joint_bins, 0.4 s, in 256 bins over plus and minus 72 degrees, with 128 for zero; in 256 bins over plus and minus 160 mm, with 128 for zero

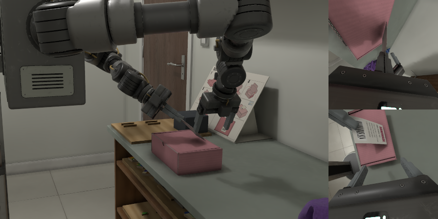R joints 99 27 -115 100 -41 11 79, 541 -84 955, 2 47 -88, 100 -6 0, 94. L joints 67 39 -100 129 -4 -53 14, 490 45 956, 63 -59 -51, 62 -2 78, 0. Torso joints 766. Camera -58 -1097 1264, 39 90 -22, 92 -39 2

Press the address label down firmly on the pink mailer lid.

129 99 123 110 117 129 137 87 111 126 126 122 154 131 99 0 129
